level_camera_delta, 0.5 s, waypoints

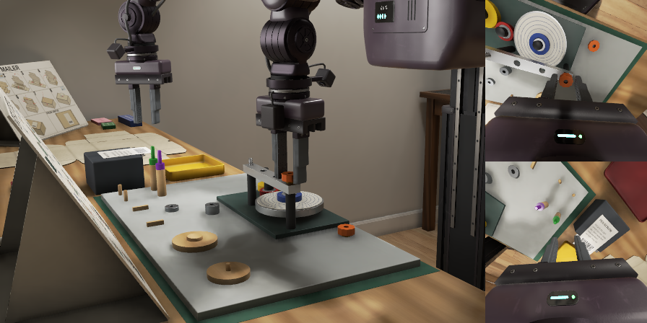R -211 179 1220, 0 100 0, -94 0 35, 32. L 68 228 891, 0 100 1, 61 1 -79, 34. Base. Camera 342, -1 23 97, 100 3 0

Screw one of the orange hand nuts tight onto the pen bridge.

R500500500 L500499500499367499500 B500500500
